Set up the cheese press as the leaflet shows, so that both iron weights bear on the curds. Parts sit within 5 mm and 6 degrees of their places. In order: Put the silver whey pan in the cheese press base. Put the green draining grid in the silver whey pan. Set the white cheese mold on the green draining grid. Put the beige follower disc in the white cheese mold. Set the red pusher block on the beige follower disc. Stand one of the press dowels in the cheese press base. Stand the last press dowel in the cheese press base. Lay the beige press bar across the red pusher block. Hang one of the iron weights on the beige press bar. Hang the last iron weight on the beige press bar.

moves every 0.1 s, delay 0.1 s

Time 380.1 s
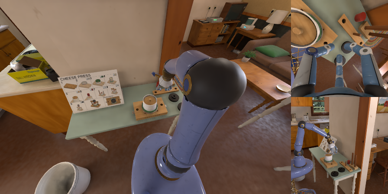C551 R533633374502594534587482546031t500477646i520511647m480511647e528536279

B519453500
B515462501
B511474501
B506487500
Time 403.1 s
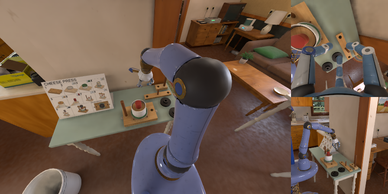C551 R502622379492595531569483570040t500472646i524514647m476514646e526538286

R538500538502510499500
R538499538502509500500
R537500537502509500500
R537500537502510500500
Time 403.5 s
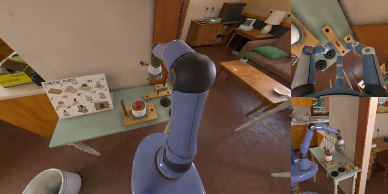C551 R516622393496594533577482561040t500472646i524514647m476514646e527541294

R538500538502510500500
R538500537502509500500
R537500537502509500500
R535499536502509500500
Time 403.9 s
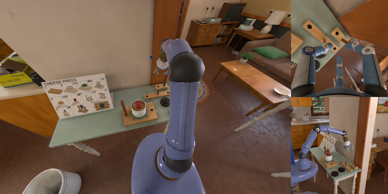C551 R533622409500594534585482549040t500472646i524514647m476514646e529547307

R532500533502508500500
R524500524501506500500
R515500515501504500500
R507499508
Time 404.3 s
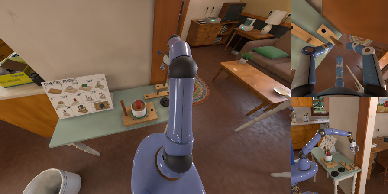C551 R546622422504594535590482539040t500472646i524514647m476514646e532556320

R502500502501501500500
R500499500
hold
R500500500
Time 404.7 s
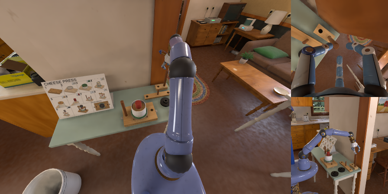C551 R548622424504593535591482537040t500472646i524514647m476514646e533558322

R500504500
R500508500
R500516501
R500522500
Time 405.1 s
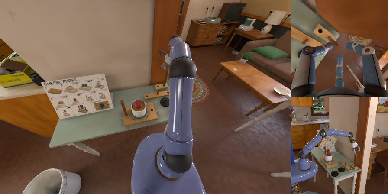C551 R548624424505593536591482537040t500472646i524514647m476514646e533558322

R500521500
R500517500
R500513500
R500509500
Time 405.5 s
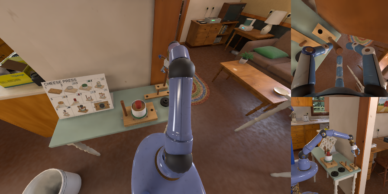C551 R548633425504593536591482537040t500472646i524514647m476514646e533559323

hold
R500501500
hold
hold
Rt500504501i496497500m503498501
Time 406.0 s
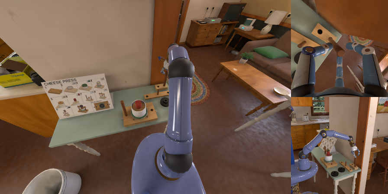C551 R548635425504593536591482537040t500472646i524514647m476514646e533560323

hold
Rt500504500i495497500m504497500
Rt500506500i495497500m505497500
Rt500506500i495497500m505497500
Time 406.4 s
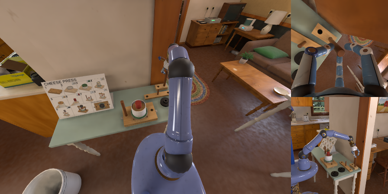C551 R548635425504593536591482537030t500477647i519511647m480512647e533560323

Rt500505500i495497500m505497500
Rt500505500i495497500m505497500
Rt500506500i495497500m505497500
Rt500505498i493496497m507496497
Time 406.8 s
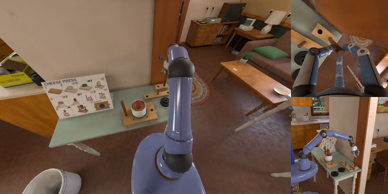C551 R548634425504593536591482537020t500482647i515509648m484509648e533559323

Rt500514492i481489488m519489488
Rt500523486i470483477m530483477
Rt500525484i468483474m531482474
R500497500t500524485i469484475m530481475
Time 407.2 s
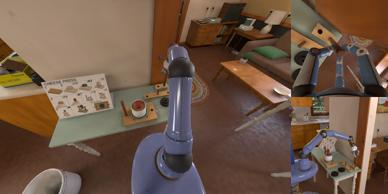C551 R548635425504593535591482537016t500484646i514507646m486509646e533560323

R500492500m530481476
R500482500t500523486i469485476
R500471499m529481476
R497463493500499500500
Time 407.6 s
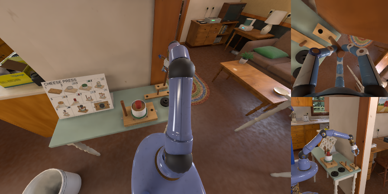C551 R548627424505593535591482537016t500485646i514506646m486510646e533558322

R492461482500498500500
R486465470499497500500
R482472461498495500500
R480479456498495500500
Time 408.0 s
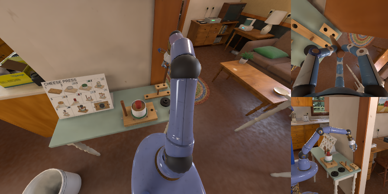C551 R544614416503593535590482540016t500485646i513506646m486509646e532552314

R479485453497495500500i469486477m530480476
R478490452497494500500
R478494452497494500500
R478497451497494501500
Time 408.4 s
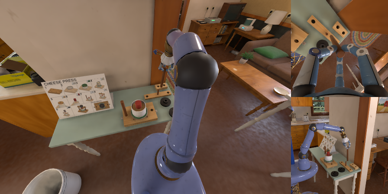C551 R533608393501594533586482549016t500485646i513507646m486509646e530539291

R477500451497494501500
R477503452497494500500
R478507452497495500500
R479513453497495500500
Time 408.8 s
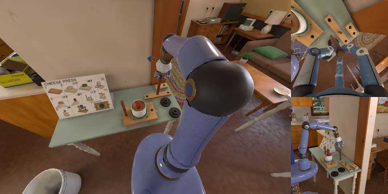C551 R524609373498595531581484556016t500485645i513507646m486509646e531535273

R479520455497495501500
R481524460497495501500i469486477m529479476
R484525467498496500500
R489521477498497500500
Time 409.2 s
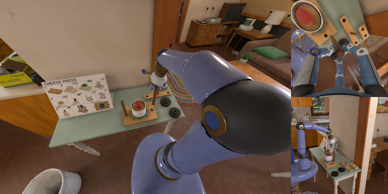C551 R516619356496596528577485562016t500485646i513507646m485509646e533535261

R494515486
R497509493499499501500
hold
hold
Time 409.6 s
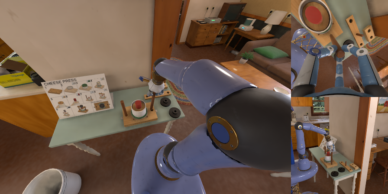C551 R514623352495596527576486563016t500485645i512507645m485509646e534535260

R500500500
hold
R500501500499500499500i470486478
R499502501499500498500
R498503501500500497500
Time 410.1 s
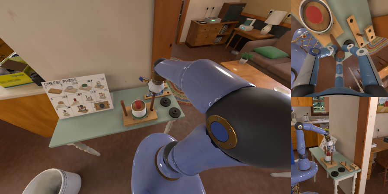C551 R514623352496596526576486563016t500485645i512508645m484508646e533535261

R497503501500500496500
R498503500
R499503500m531481475
R500504500
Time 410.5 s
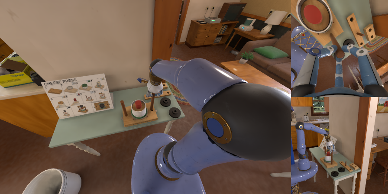C551 R513625352499597526576483563016t500485645i511508645m483507646e533535262

R500505500i473484479m533482475
R500507500
R500512500
R500517500
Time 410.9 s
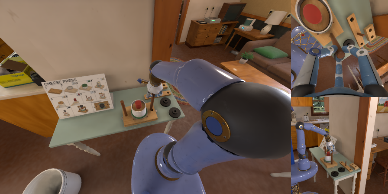C551 R513626353499596527576483563015t500486644i511510645m484508646e533535263

R500522500i473481477m532483476
R500520501
R500515501t500516491i469480476m533488478
R500507501500500500500t500508496i478486482m524492484
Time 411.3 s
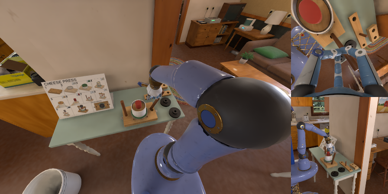C551 R513633352500597526576483563000t500498637i505505642m491499641e532535265

Rm524492484
Rt500489509i504500504m498507505
Rt500490508i503500504m500506505
Rt500492507i501499503
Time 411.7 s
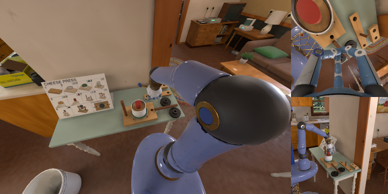C551 R513634352500597526576483563001t500496641i508505645m489501644e532535266

Rt500499503i498498501m504501501
Rt500503501i496498500m505498500
Rt500505500i496497500m505498500
Rt500505500m505498500
